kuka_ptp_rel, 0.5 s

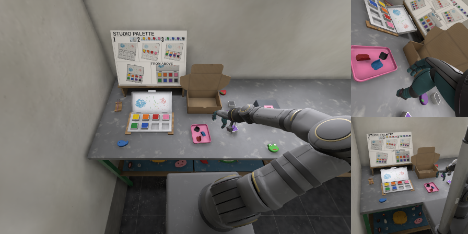R joints 77 42 55 122 2 14 -68, 447 -87 75, 0 1 -100, 86 51 1, 51, tips 12 7 105, 18 71 106, 3 71 106. Torso joints 589. Base. Head -1 54. Camera 13 156 732, 59 -1 -81, -2 -100 0

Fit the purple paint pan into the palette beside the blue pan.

PTP_REL {A1 4.99, A2 2.22, A3 -4.15, A4 -5.78, A5 0.38, A6 0.69, A7 0.73}
GRIP(51.9)
